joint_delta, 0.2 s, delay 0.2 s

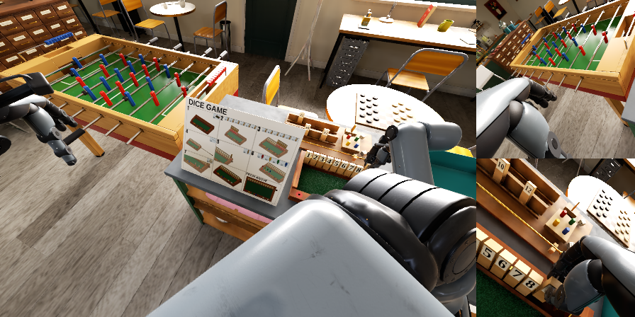R joints -37 21 57 118 42 -89 12, 126 -647 92, -15 23 -96, 55 -79 -28, 9, tips 17 34 123, 25 60 125, 6 59 124, -13 42 57. L joints 60 65 -39 134 61 -97 72, 516 123 354, 0 0 -100, -100 0 0, 96, tips 17 13 122, 29 -106 123, 6 -107 125, -18 -107 121. Torso joints 719. Base. Head -34 54. Camera 111 -41 624, 49 -33 -81, -56 -83 0

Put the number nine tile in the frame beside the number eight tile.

R497479485497486523492491t502517494i499493498m500491496r500500500 B500500500
